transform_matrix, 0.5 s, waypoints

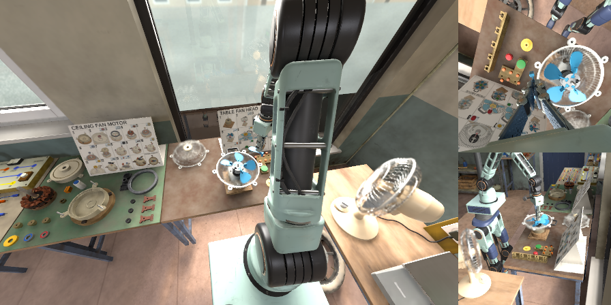R 478 -118 234, 1 1 -100, -66 75 0, 3. Base. Camera -3 121 790, 65 -12 -75, -18 -98 0
matrix: -0.754 -0.657 0.014 0.478 -0.657 0.754 0.006 -0.118 -0.015 -0.005 -1.000 0.234; gripper: 0.003
base: 0.000 0.000 0.000

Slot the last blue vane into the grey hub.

matrix: 0.150 -0.989 -0.011 0.437 -0.988 -0.150 0.025 -0.020 -0.026 0.007 -1.000 0.274; gripper: 0.000
